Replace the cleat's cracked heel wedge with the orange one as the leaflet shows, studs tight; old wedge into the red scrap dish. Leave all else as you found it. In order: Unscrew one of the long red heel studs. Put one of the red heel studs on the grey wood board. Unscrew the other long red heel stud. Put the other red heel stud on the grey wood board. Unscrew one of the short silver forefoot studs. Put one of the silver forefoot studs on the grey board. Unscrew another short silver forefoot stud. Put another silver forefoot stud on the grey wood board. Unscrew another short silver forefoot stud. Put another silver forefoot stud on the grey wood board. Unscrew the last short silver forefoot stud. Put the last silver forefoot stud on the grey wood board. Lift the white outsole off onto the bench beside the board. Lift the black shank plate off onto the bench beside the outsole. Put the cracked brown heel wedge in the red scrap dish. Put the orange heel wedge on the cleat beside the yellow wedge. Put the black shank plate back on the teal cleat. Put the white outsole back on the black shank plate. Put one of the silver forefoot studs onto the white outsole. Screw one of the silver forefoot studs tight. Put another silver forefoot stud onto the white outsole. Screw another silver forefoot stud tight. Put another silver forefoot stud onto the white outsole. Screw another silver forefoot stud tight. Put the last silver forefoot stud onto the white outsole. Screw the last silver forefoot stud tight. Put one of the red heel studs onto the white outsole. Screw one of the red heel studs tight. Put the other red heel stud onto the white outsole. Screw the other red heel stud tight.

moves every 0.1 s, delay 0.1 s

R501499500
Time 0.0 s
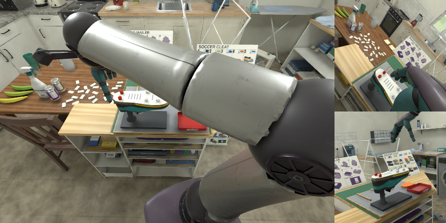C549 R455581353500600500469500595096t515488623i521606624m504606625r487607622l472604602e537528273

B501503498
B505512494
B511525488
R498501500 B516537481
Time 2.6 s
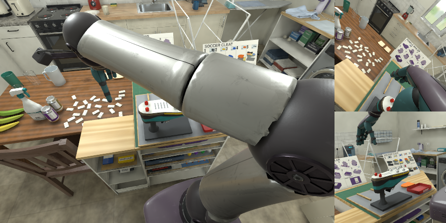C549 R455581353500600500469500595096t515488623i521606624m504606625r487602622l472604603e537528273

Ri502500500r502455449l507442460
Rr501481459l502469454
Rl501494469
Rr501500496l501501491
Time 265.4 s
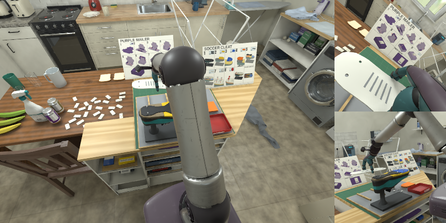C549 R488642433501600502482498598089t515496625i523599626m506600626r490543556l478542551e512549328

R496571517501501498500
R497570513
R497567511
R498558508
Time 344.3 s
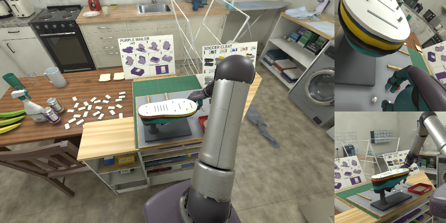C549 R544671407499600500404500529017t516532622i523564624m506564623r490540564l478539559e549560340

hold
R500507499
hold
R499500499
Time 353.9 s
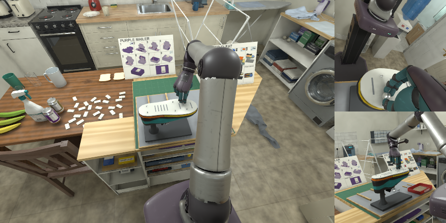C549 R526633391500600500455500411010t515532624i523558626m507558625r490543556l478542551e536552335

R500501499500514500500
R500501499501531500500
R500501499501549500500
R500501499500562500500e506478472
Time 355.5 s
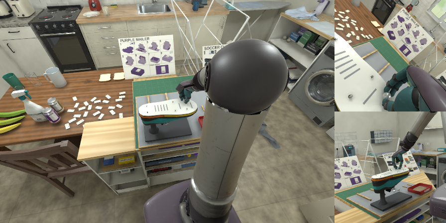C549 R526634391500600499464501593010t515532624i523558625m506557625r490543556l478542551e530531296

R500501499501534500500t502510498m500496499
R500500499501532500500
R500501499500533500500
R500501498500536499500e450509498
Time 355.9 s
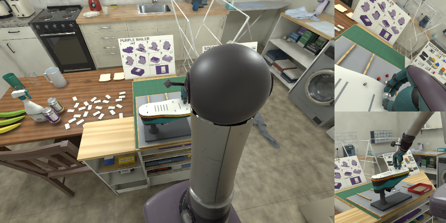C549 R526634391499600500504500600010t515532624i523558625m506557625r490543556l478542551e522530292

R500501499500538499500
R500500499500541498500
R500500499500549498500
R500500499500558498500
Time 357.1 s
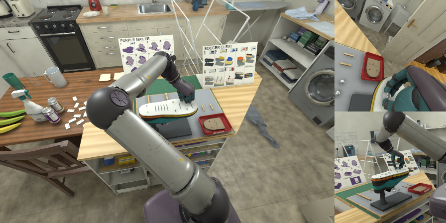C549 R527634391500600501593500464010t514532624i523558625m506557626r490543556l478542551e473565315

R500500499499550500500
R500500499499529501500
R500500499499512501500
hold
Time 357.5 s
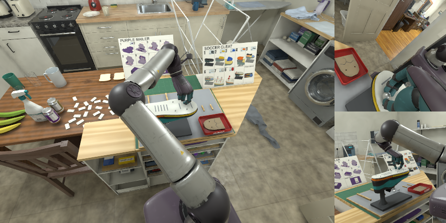C549 R526634390501600501556500417010t514532624i523558625m506557626r490543556l478542551e478573329

hold
hold
Rt501506499i499495499m500498499
R500499499500499500500t500501500i500499500m500499500
R500499499500494500500t500498500i500502500m500502500
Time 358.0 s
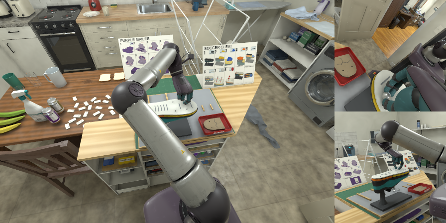C549 R526634391500600500553500415011t515532625i523558626m506557626r490543556l478542551e479574330

R501499499500486500500t500496500i500504500m500504500
R501499499500469500500t500495499i500506499m500508499r500499502l500499501
R501499499500451500500t500497499i500505499r500498503l501498503
R501499499500438500500t501500500i500503500m500504500r500498507l501498506
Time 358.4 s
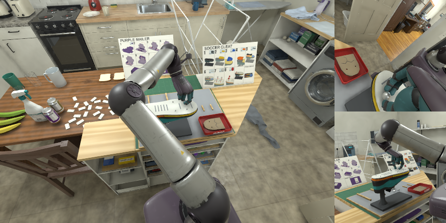C549 R526634391500600500564500424018t515529625i523562626m506562625r490543556l478542551e477572327

R501498499500432500500t500501500r500500504l500499504
R501499499500429499500m500499500r500499503
R501499499500429499500r500500502l500500502
R501500499500429499500
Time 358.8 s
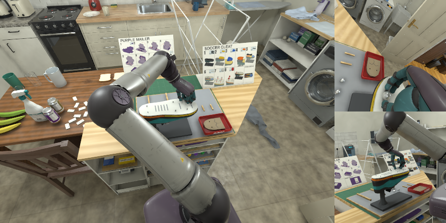C549 R527634391499600500599501484022t515528624i523565626m506566625r490542562l478540556e474561310

R501500499501429499500r500500502
R501500499501429500500r500500502l501500501
R500501498501431500500
R501500498501441500500r500499501l500500501
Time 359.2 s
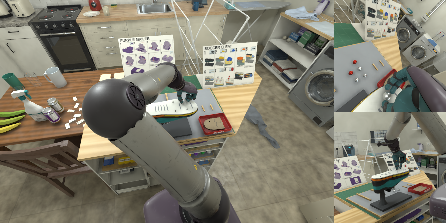C549 R527634391499600499580501559021t515529624i523565626m506565625r490541564l478540558e487544295

R501498499502453500500r500499501l500499501
R500498499502462500500
R500498499501467500500
R501498499501469500500
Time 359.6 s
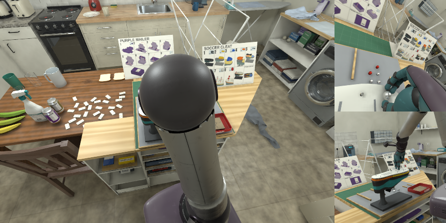C549 R526634391500600499533501594021t515529624i523565626m506565625r490540566l478539559e510532292

R501498499501470500500
R501498499501471500500
R501498499501471500500
R501498500500470501500
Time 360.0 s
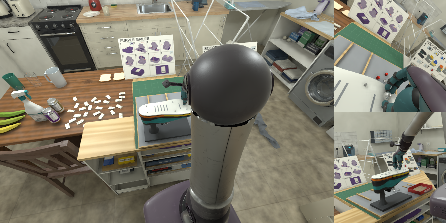C549 R526634391500600499500501600021t515529624i523565626m506565625r490540566l478539559e524530292

R501499500500466501500
R501499500501459501500e519504518
R501498500501452501500
R500498500501443501500
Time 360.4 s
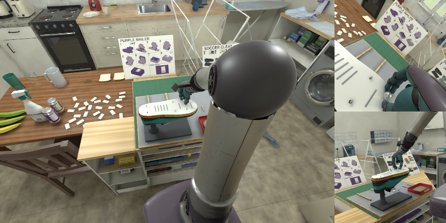C549 R526634391501600499458501591021t515529624i523565626m506565625r490540566l478539559e533531297

R500498500501437501500
R501499500501432501500
R502500499500430501500
R503500499500429501500
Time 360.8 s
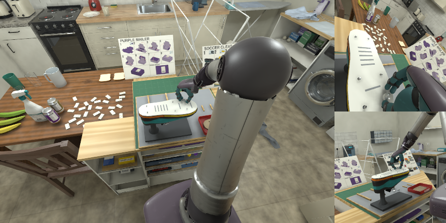C549 R525633391501600500414500551021t515529624i523565626m506565625r490540566l478539559e538534307

R503501498499429500500
R502501498499429500500
R502501498499429499500
R502501498499429499500
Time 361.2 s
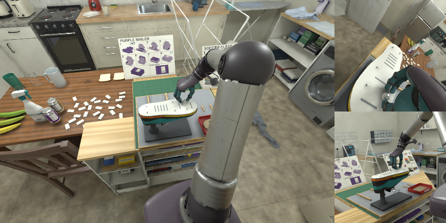C549 R526633391500600501403500475022t515528624i523565626m506565625r490540566l478539559e544543322

R502500499499432499500e486527535
R501500499499449499500
hold
hold
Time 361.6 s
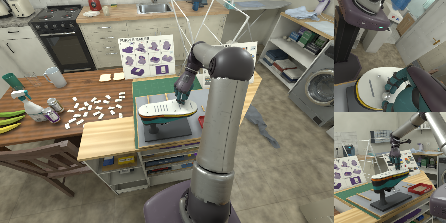C549 R526634391498600501446500416022t515528624i523565626m506565625r490540566l478539559e542552333

hold
hold
R501500499500499499500
hold
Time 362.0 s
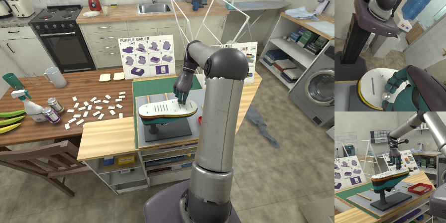C549 R526634391499600500455500411022t515528624i523565626m506565625r490540566l478539559e541553335

hold
hold
hold
R500500499t500504500i500494500m500496500
R499501499m500495500
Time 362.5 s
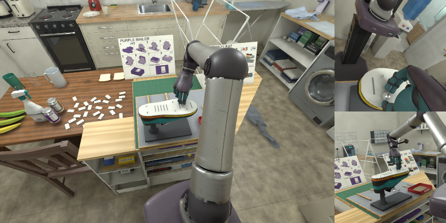C549 R526634391500600500455500410022t515528624i523565626m506565625r490540566l478539559e540553335

Rt500504500i500494499
Rt500501500i500494499m500495500
R500500499500501500500t500499500i500499500m500495500
R500500499500502500500m500495500
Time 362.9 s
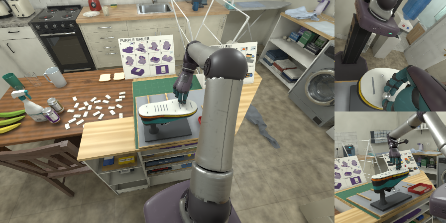C549 R526634391500600500455500411013t515531624i524559626m506559625r490540566l478539559e540553335

R501499499500507500500t500502500i500499500m500500499
R501499499500514500500t501507499i499496499m500499499r500500499l500500499
R501499499500532500500t501509498i499494498m500497498r500500497l501500497
R501499499500549500500t501507498i499495498
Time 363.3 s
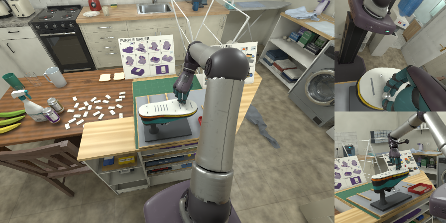C549 R526634391500600500442500418011t514532624i524558626m506557625r490540565l479539558e542552333

R501499499500562500500t501507498r500500497l501501497
R501499499500568500500t502508497m500496498r500500497l501501497
R501499499501570500500t503510497i499495498
R501499499501571501500t503511497m500495498r500500497l500500498
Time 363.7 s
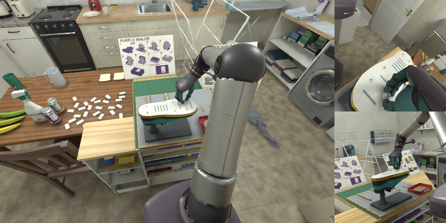C549 R526634391501600499406501466011t514532624i524558625m506557625r490540561l479540555e544546326

R501499499501571501500r500500497l500500498
R501499498501571500500l500500498
R501499498500571500500r500501498l500501498
R501499498500570500500
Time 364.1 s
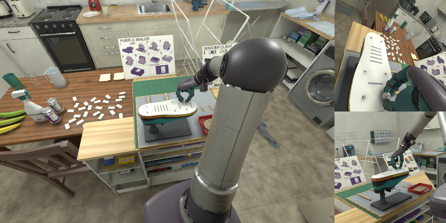C549 R526634391500600499410501544010t514532624i524558625m507557625r490540558l479540553e541537311

R501499497501562500500
R501499497501554500500r499501499l500501499
R501499497501547499500
R500499497501542499500
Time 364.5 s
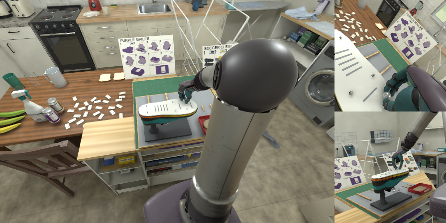C549 R526634391500600499458501591010t514533624i524558625m507557625r490541557l478541551e534531298

R500499498501537499500t503509497i499493498r500501499
R499499498501533500500
R499499498501531500500
R499500498501531500500
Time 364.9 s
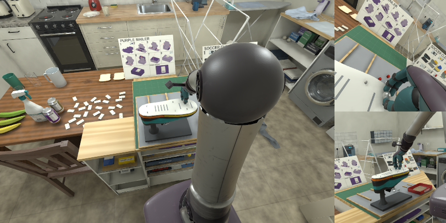C549 R527634391500600499499501600010t515533624i525559625m507558625r490542556l478542551e527530293

R499500498500533499500
R499499499500535499500
R499499499500537499500
R500499499500542498500
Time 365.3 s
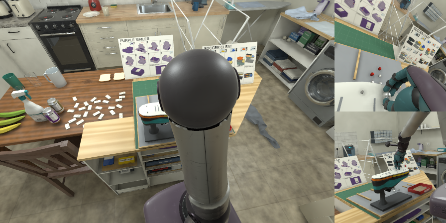C549 R526634391499600500536501593010t515533624i525558625m507558625r490542556l478542551e514532292

R500499498500552498500
R499499498500561498500e426540518
R499498499500567499500t504510497i498494498r500501500
R499498499500569499500
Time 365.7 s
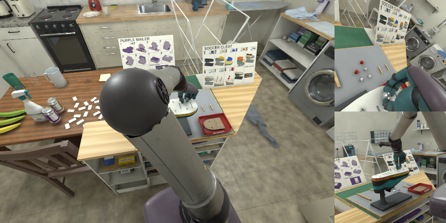C549 R527634391499600500581501558010t515533624i525558625m507557625r490542556l478542551e493540294

R499499499500570499500
R499499499499571499500
R499499500499571500500
R499499500499570500500
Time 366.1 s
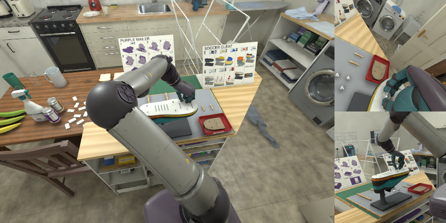C549 R527634391500600501599500483010t516532624i524558625m507557625r490543556l478542551e478555307

R500499500499570501500
R500499500499560501500
R500499500499540501500
hold
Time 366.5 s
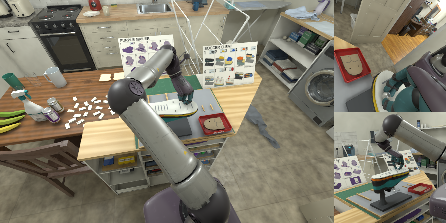C549 R526634390500600501558500419010t516533624i524558625m507557625r490543556l478542551e480569328

hold
hold
Rt502508498m499496498
Rt501507499i499495499m499497499
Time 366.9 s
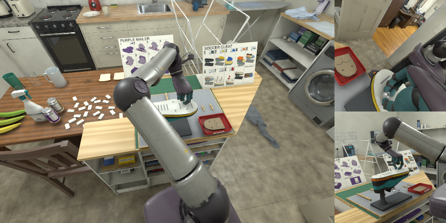C549 R526634391500600500553500415010t516532624i524559625m506557625r490543556l478542551e481570330

R501498499t500502499i500498499m500499499
R501497500500499500500t500499500i500501500m501501500
R502498500500495500500t500497500i500503500m501503500
R502498500500488500500t500496500i500504500m500504500
R502499499500471500500
R501499499500452500500t501500500
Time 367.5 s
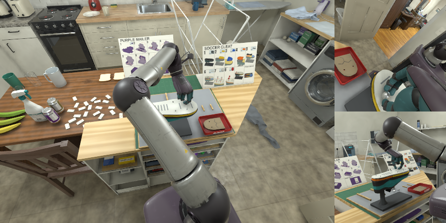C549 R526634391500600500557500418016t516530624i524562626m507560625r490543556l478542551e481569329

R501499498500438500500t500502500
R500499498500432500500t500501500i499502500m500503500r500499502l500499501
R501499498500430499500i499501500r500497504l500499503
R501499499500429499500t499499500m500503500r500498506l501497504
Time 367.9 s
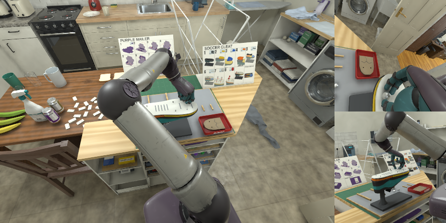C549 R527633391499600500593501464018t516530624i524564626m506562625r490543557l478541551e477560315

R500500499500429499500r500499504l501499506
R500500499500428499500r500500502l500500504
R500500499501428500500r500500502l500500503
R500501499501430500500r500500502l500500502
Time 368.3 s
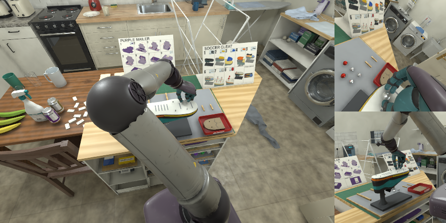C549 R527633391499600499591501540021t515529624i524565626m506565625r490540562l479539557e486545298

R500500499501440500500r500500502
R500499499502452500500r500500502l500500501
R500498499502462500500r500500502
R501498499501467500500
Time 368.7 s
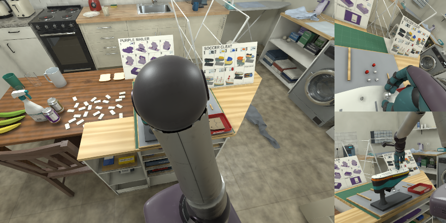C549 R526634391500600499539501592021t515529624i524565626m506565625r490540565l478539559e512532292

R501498499501469500500
R501498499501470500500
R501498499501470500500
R501498499501470501500
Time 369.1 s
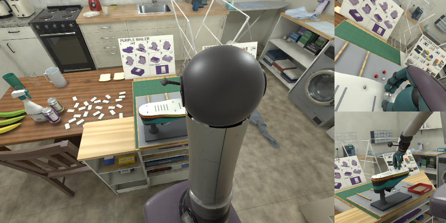C549 R526634391500600499509501600021t515529624i524565626m506565625r490540566l478539559e523530292

R501498499501470501500
R501498499500465501500
R501498500501458500500e520504517
R501498500501452501500
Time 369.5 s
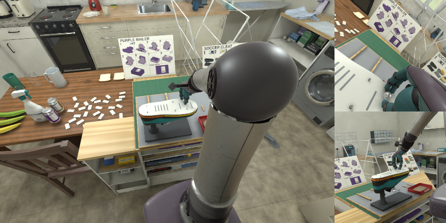C549 R526634391500600499475501597021t515529624i524565626m506565625r490540566l478539559e532530294

R500499501501444501500
R500499500501437501500
R501499500500432501500
R502500499500430501500
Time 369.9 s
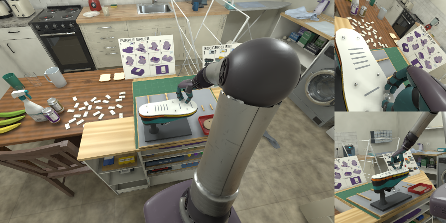C549 R526633391501600500426501567021t515529624i524565626m506565625r490540566l478539559e538533303

R503500498499429501500
R503501498499429500500
R502501498499429500500
R502501498499429499500
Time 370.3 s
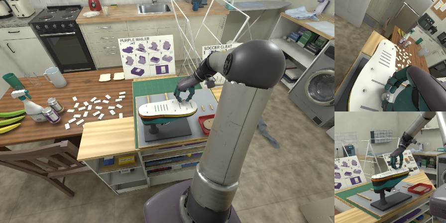C549 R526633391500600501400500494021t515529624i524565626m506565625r490540566l478539559e545541318

R502501498499429499500
R502500499499431499500
R501500499499449499500
hold
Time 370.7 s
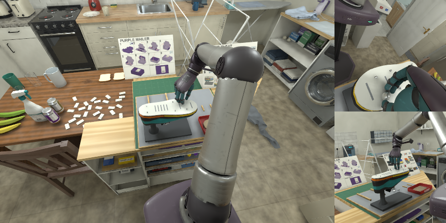C549 R526633391499600501434500425021t515529624i524565626m506565625r490540566l478539559e546551331

R501500498499488498500
hold
hold
hold
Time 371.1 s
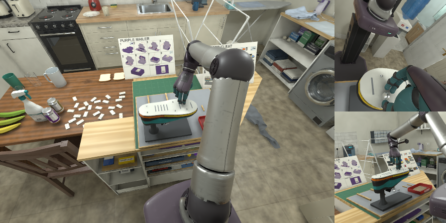C549 R526633391500600500455500411021t515529624i524565626m506565625r490540566l478539559e544553335

R500501500t500504500i500494499m500495500
Ri500494499
Ri500495500m500495500
Rt500498500i500496500m500495500
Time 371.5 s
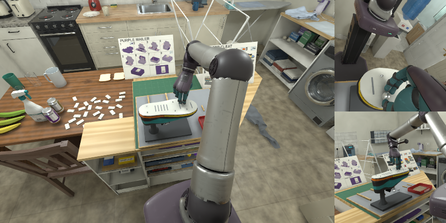C549 R526634391500600500455500411015t515531624i524560625m506561625r490540566l478539559e544553335

Ri500501500m500495500
R500500499500502500500t500499500i500499500m500499500
R501500499500507500500t500505499i499498499m500499499
R501500499500515500500t501510498i499495499m500497498r500500497l501500498
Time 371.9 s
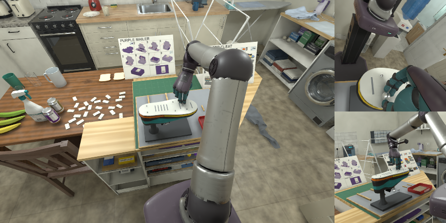C549 R526634391500600500454500411014t515530624i524560626m506558626r490540566l478539559e544553335

R501499499500532500500i499495498e505490488
R501499499501549500500t501507499r500500497l501501497
R501499499501562500500t501507498r500500497
R501499499501568500500t502508498i499495499m499496498r500500497l501500498
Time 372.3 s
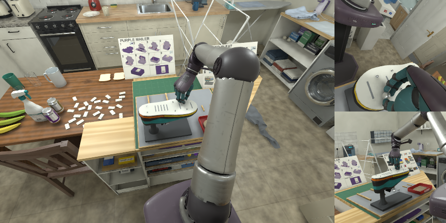C549 R526634391501600500425500434011t514532624i524559625m507558625r490540563l479540556e545551332

R501499499500570501500t503510497r500500497l500500498
R501499499500571501500i499494499m499495498r500500497l500500498
R501499499500571501500i499494498m500496498l500500498
R501499498501571500500r500501497l500501498
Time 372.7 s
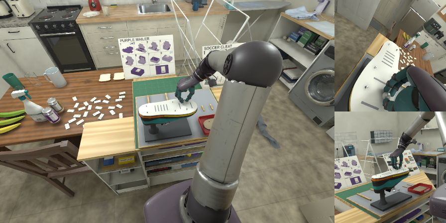C549 R526634391500600499401501515010t514533624i524558626m506557625r490540559l479540554e544539315

R501499498501571500500l500501498
R501499497501570500500
R501499497501562500500
R500499497501553500500r499501499l500501499
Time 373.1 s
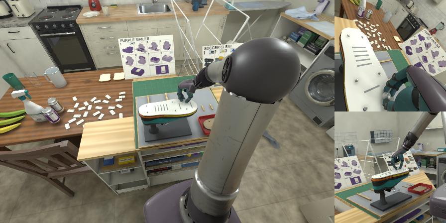C549 R526634391500600499440501580010t514533624i524558625m506557624r490541557l479541552e537532300

R500499497501546500500
R500499498501541500500
R500499498501537500500r500502499
R499499498501533500500
